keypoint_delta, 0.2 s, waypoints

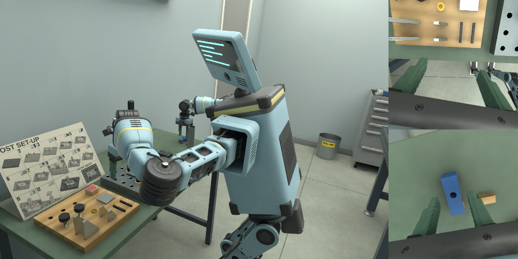R -28 696 1734, 1 100 -1, 88 -1 -48, 44. L -227 511 878, -11 99 8, 63 0 78, 80. Base. Camera 719, 2 35 94, 100 -6 0

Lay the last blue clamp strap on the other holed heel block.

R500506500498500500498500499 L500500500 B500500500
